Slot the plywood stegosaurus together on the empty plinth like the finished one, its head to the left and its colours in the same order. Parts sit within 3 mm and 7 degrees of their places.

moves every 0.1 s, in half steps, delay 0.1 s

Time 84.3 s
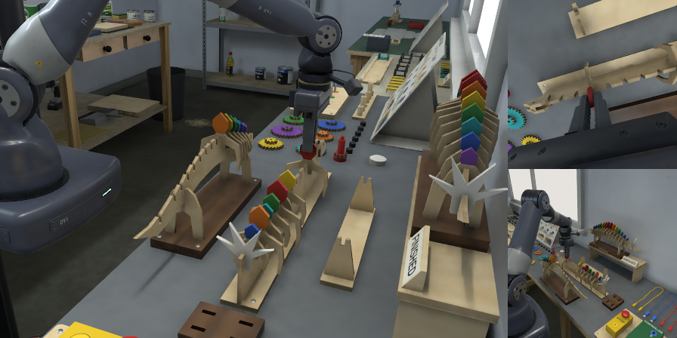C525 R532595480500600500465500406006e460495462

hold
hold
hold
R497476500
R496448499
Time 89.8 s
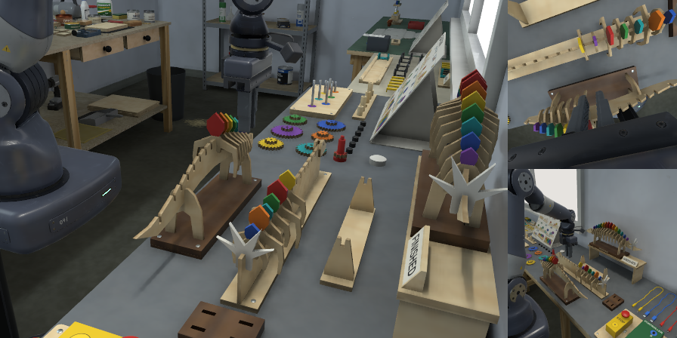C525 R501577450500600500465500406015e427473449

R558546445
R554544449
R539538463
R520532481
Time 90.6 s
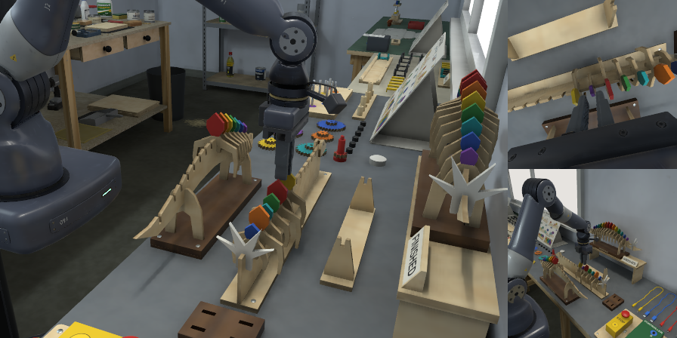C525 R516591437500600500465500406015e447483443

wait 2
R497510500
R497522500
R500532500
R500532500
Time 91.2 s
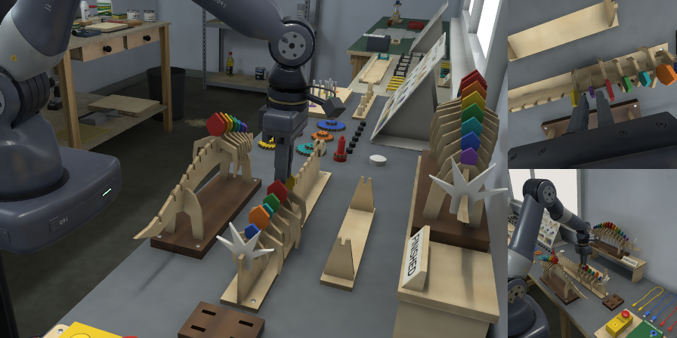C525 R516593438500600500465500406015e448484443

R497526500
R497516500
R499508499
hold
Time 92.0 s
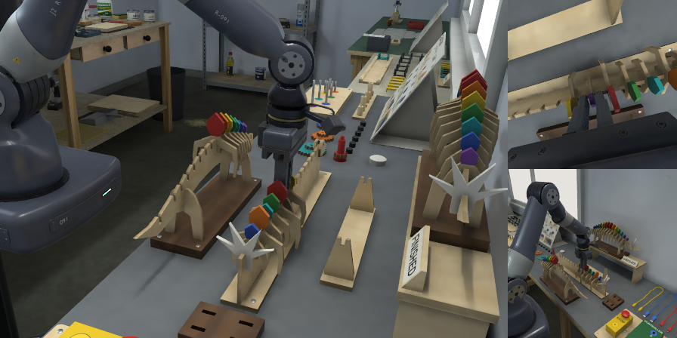C525 R516600438500600500465500406009e452486443

R497498500
hold
hold
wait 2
R499476499
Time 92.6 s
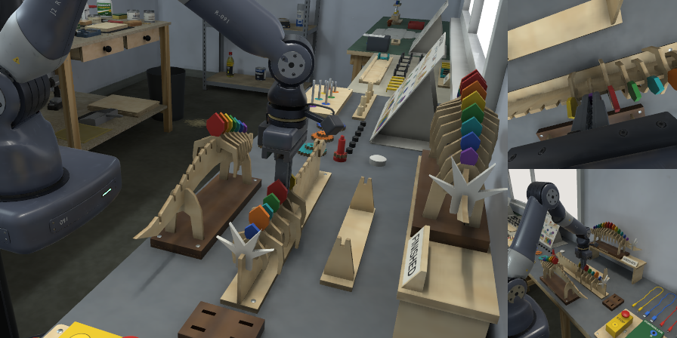C525 R516600438500600500465500406005e452486443

R499448499
R497420500
R493404499
R478408494
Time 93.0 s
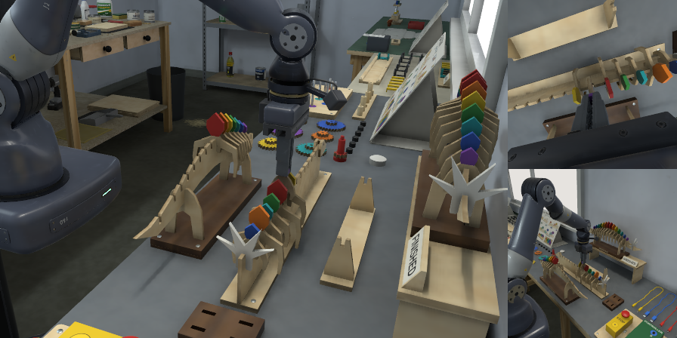C525 R516587438500600500465500406005e447483443

R457428488
R428458481
R404480475
R393492473
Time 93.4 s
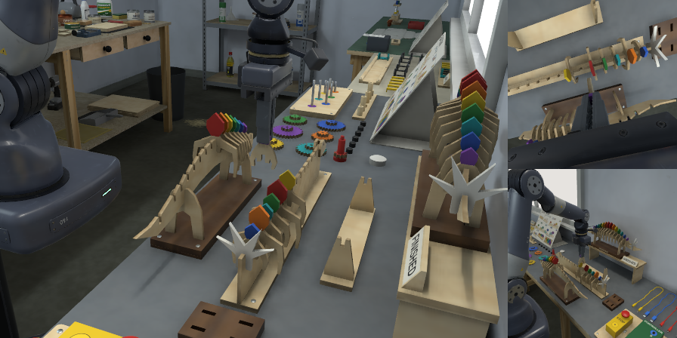C525 R504574435500600500465500406005e433476443

R390498473
R391502471
R395506472
R414522479
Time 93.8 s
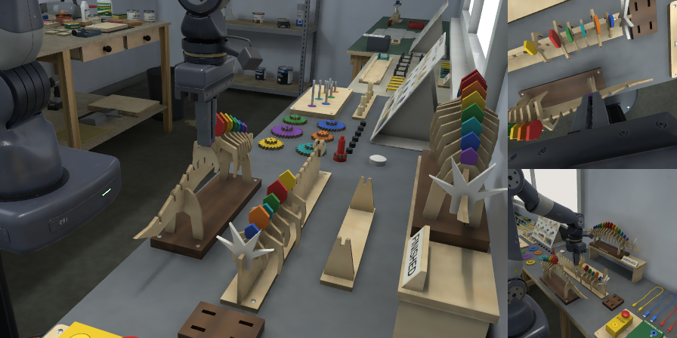C525 R481574428500600500465500406005e414470444

R440538486
R470544492
R491538495
R501522499
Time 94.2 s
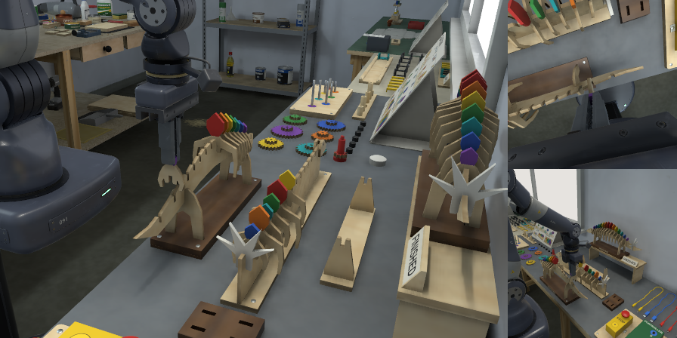C525 R470582426500600500465500406005e407469444

hold
hold
hold
R500506500
R500512500
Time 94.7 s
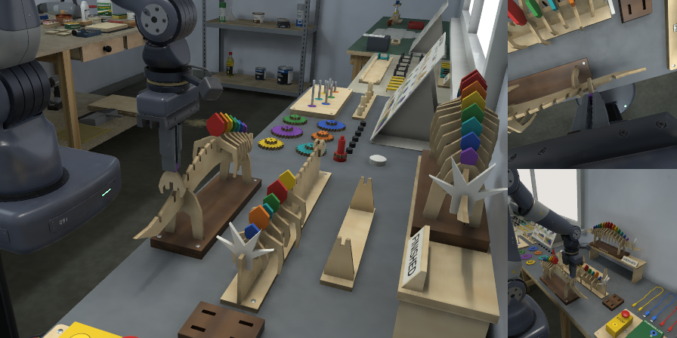C525 R470584426500600500465500406005e409469444

R500518500
R500522500
R500526500
R500526497
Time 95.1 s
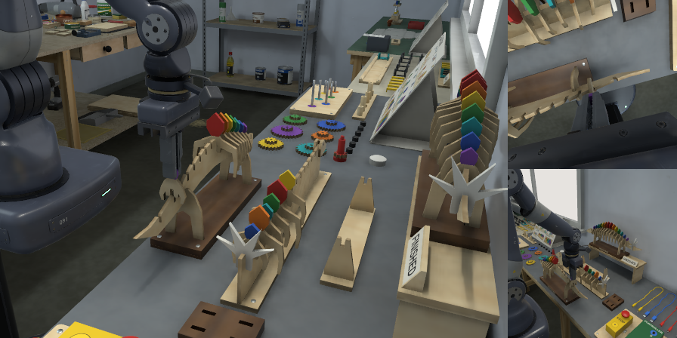C525 R470588426500600500465500406005e413470443

R499522499
R499516499
R500508500
hold
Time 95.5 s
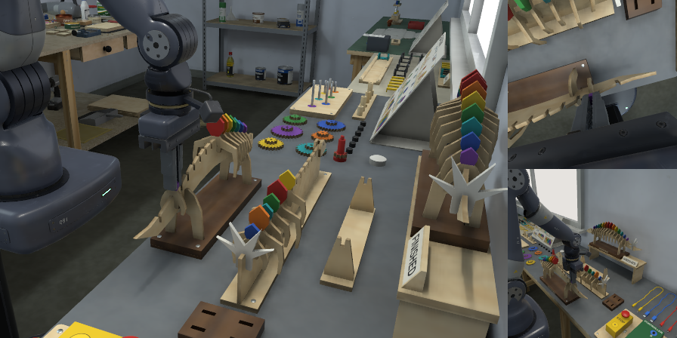C525 R470592426500600500465500406005e417471442

hold
R499500499
R499500499500500500510
hold
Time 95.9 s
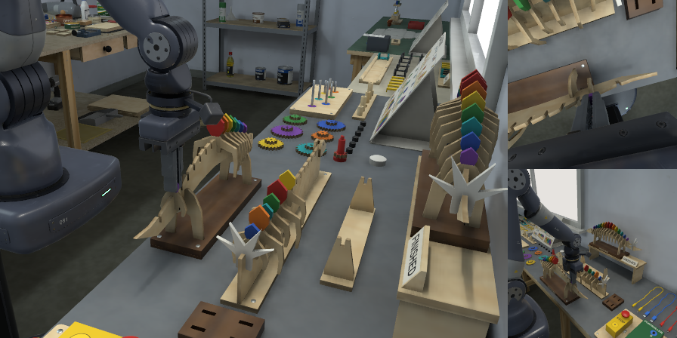C525 R470593426500600500465500406005e417471441

hold
hold
R500496500
R499480499
R499460499
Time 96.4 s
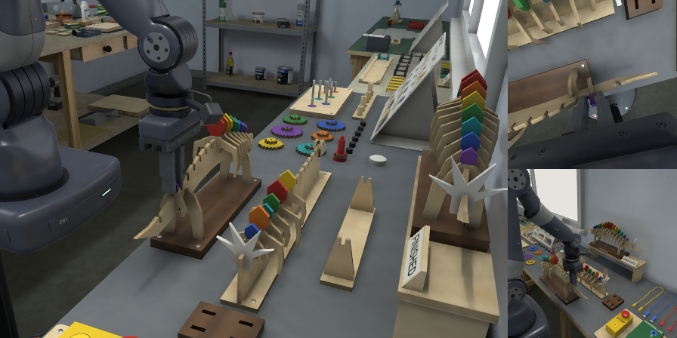C525 R470593426500600500465500406015e417471442

R499444499
R504440496
R526458480
R549486464
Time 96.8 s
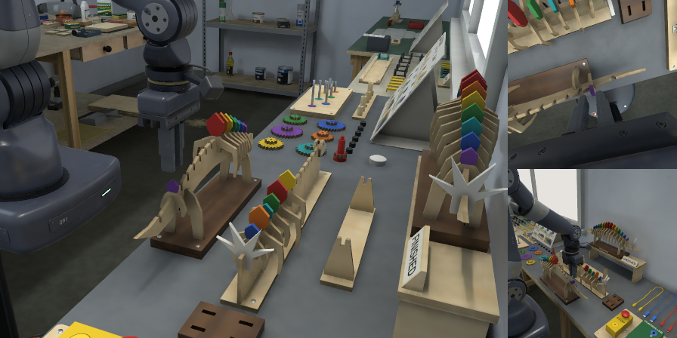C525 R470582425500600500465500406015e409469444

R567508450
R577518443
R581522441
R578522441500500497500
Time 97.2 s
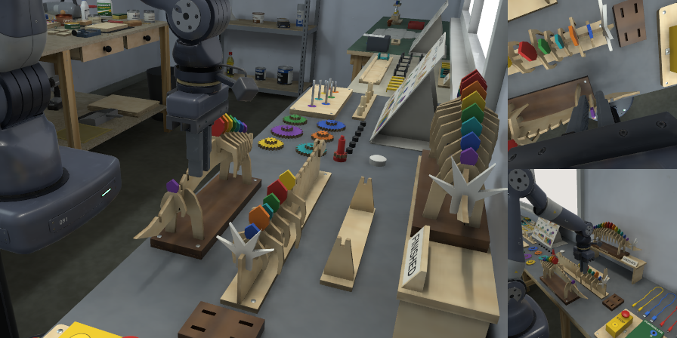C525 R484582416499600500465500406015e421472438

R573522447
R561520453
R538522473
R516522488
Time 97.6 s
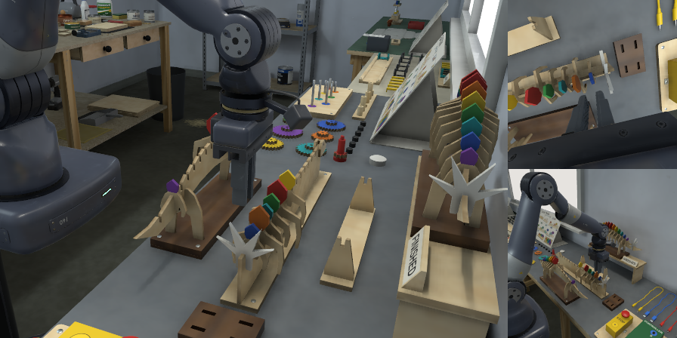C525 R500587404500600501465501406015e437479430

R504514496
R499504499
hold
hold
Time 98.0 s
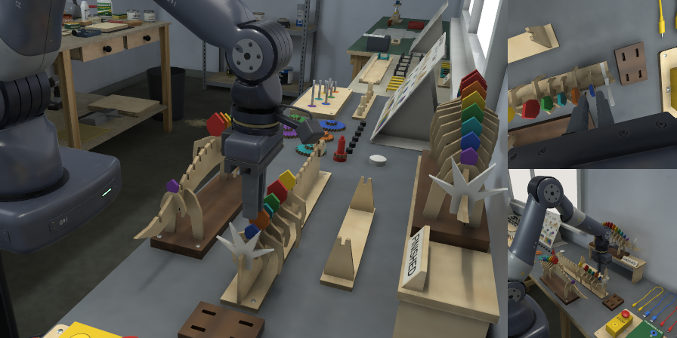C525 R503590402500600500465500406015e440481429

hold
hold
hold
R499498501
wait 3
R497514500
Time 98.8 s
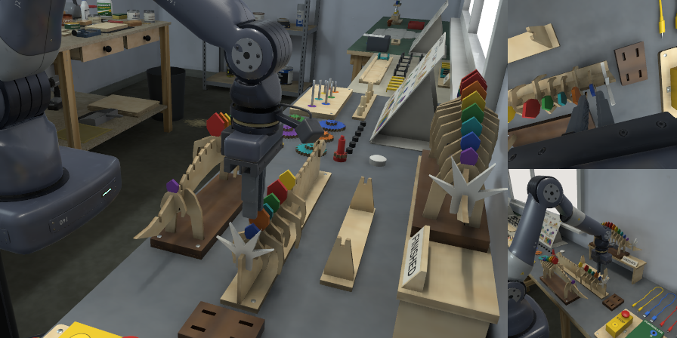C525 R503590403501600500465500406015e440481429

R497528500
R497534500
R500534500
R500530500
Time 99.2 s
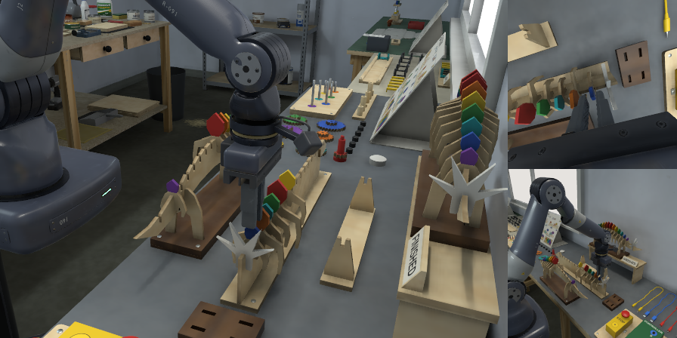C525 R502595403501600500465500406015e442482428

R499520499
R497510500
hold
hold
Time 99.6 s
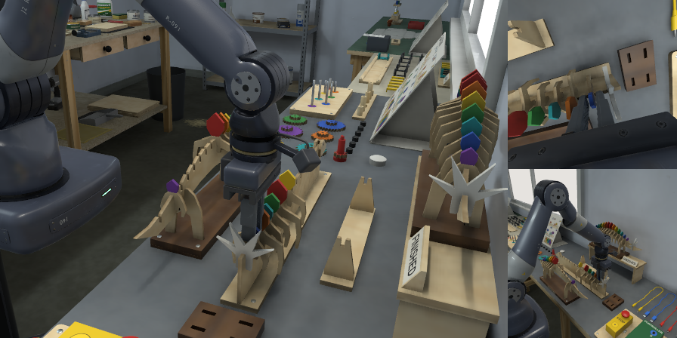C525 R503600403501600500465500406015e445484427

R497498500500500500485
hold
hold
hold
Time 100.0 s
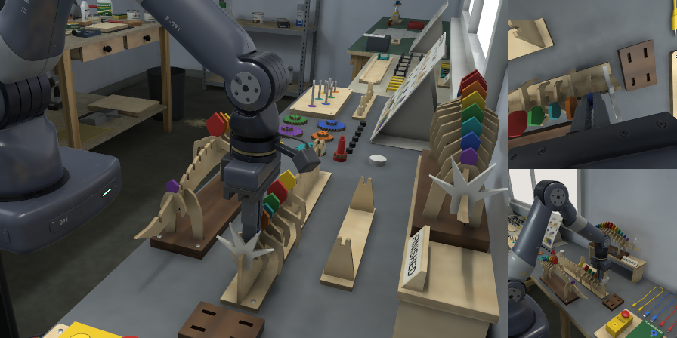C525 R502600403500600500465500406006e445484427

hold
hold
R500478500
R500452500
R497426500
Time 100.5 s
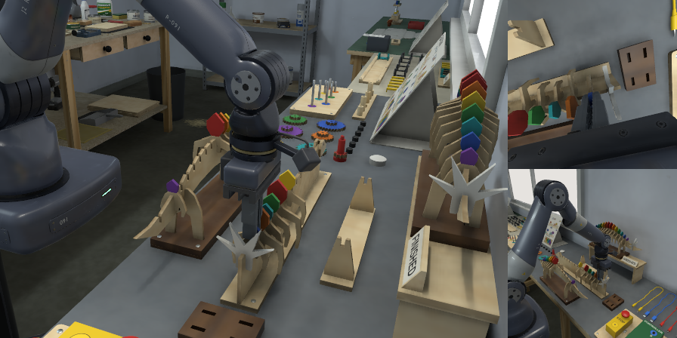C525 R503598403500600500465500406005e444484427

R494410503
R481416515
R465432533
R444450552
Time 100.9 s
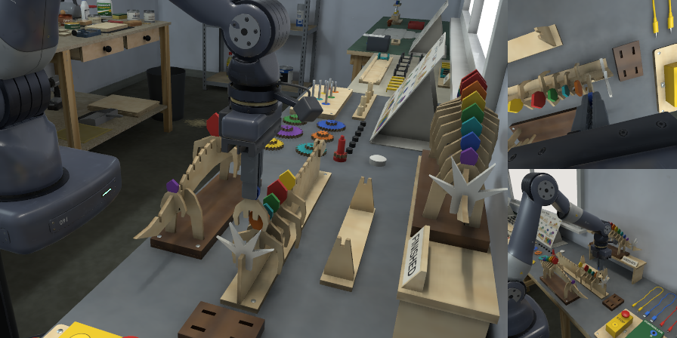C525 R501581404501600500465500406005e435478432

R431464564
R424472569
R425478570
R425486570
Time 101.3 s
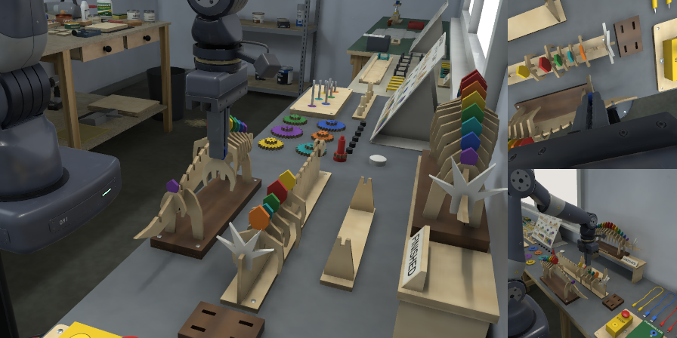C525 R487572417501600500465500406005e418471440

R431498564
R450526546
R473548524
R489552509
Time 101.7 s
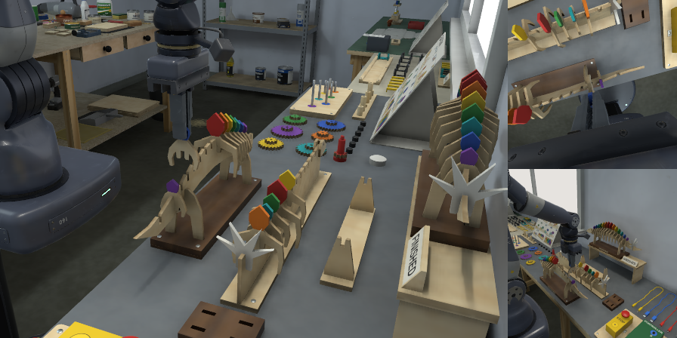C525 R473573430501600500465500406005e404469446

R497538503
R500522500
hold
hold
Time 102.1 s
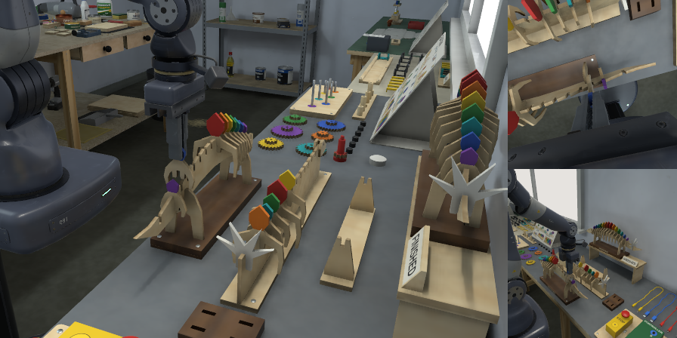C525 R472581432500600500465500406005e408469445

hold
R499506499
R499512499
R499518499
R499522499
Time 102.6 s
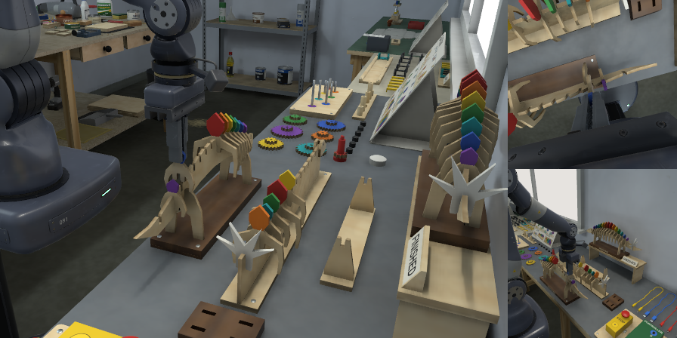C525 R472583432500600500465500406005e409469445

R500526500
R500526500
R500522500
R499518499
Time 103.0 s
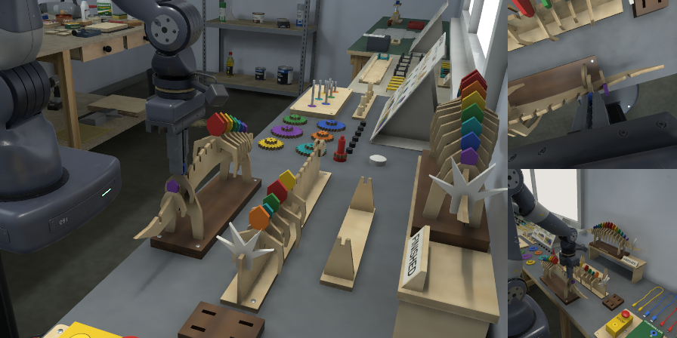C525 R472588432500600500465500406005e414470444

hold
R499502499
hold
hold
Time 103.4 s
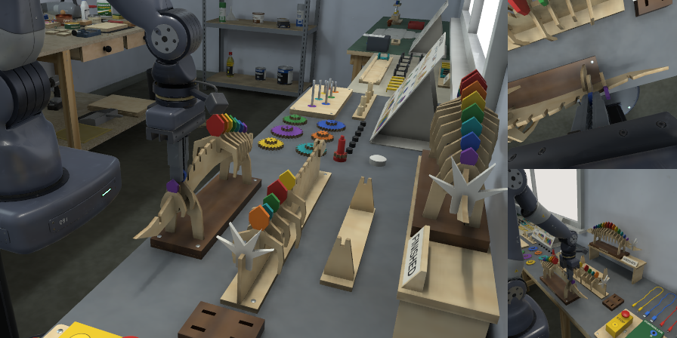C525 R472591431500600500465500406005e416470443

R500500500500500500510
hold
hold
hold
R499488499
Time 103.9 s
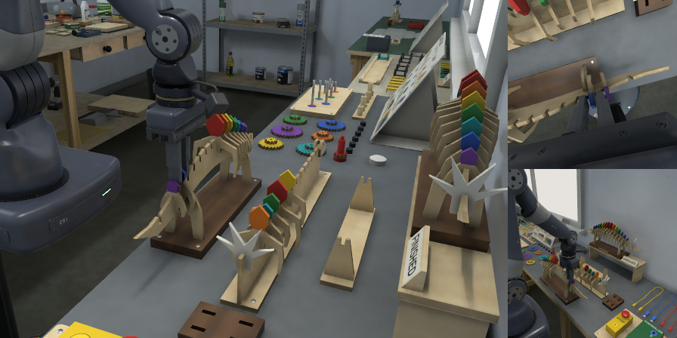C525 R472591432500600500465500406015e416470443

R499468499
R499446499
R499428499
R511434494
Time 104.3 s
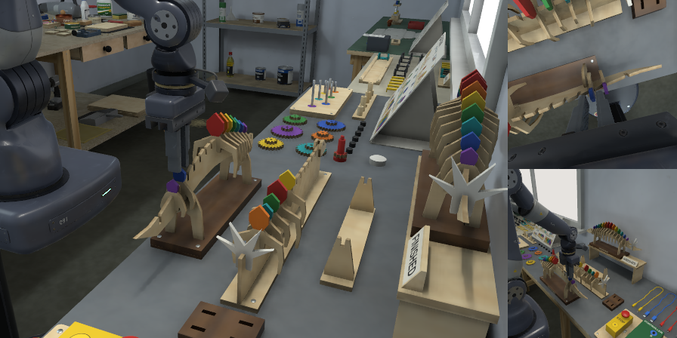C525 R472584431501600500465500406015e410469445

R533458484
R558492475
R578518468
R589532462
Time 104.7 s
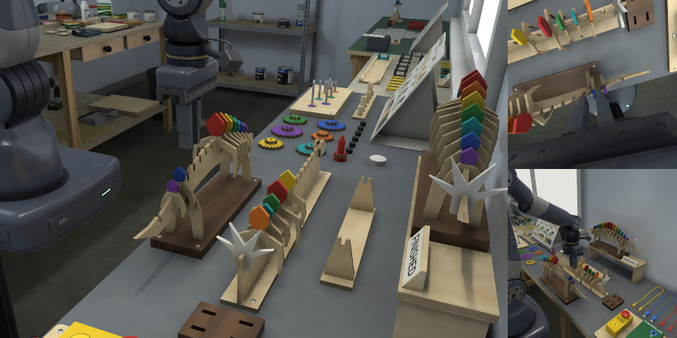C525 R479575428501600500465500406015e411469444

R593536460
R587534463
R579532467
R562530473
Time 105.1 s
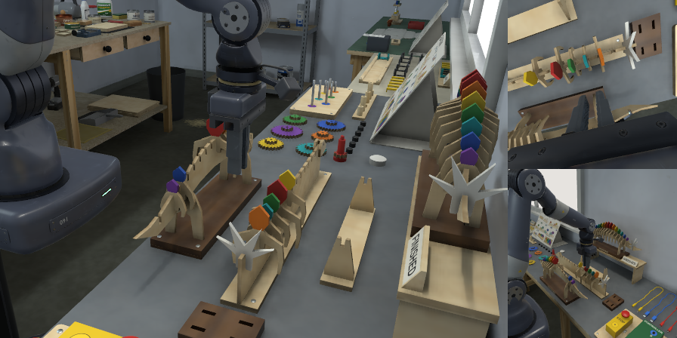C525 R499582421500600500465500406015e432475438

R533530484
R511522494
R501508499
hold
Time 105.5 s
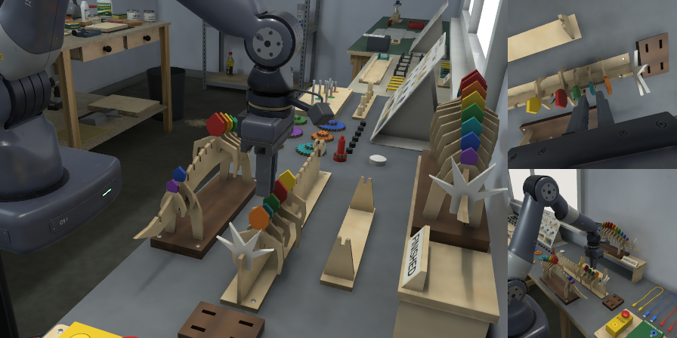C525 R508589417500600500465500406015e442481435

hold
R499514499
R499528499
R500536500
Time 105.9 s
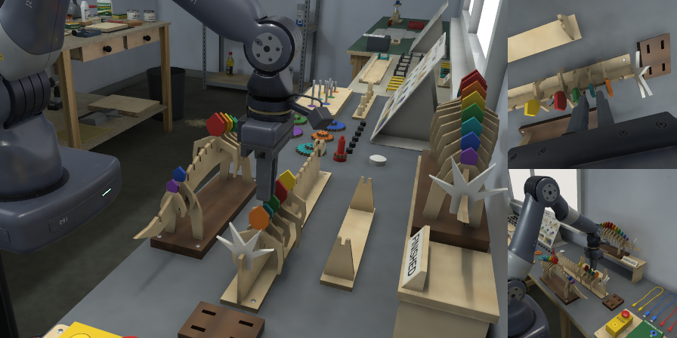C525 R508591417500600500465500406015e442481435

R499538501
R497532500
R499520499
R499510499
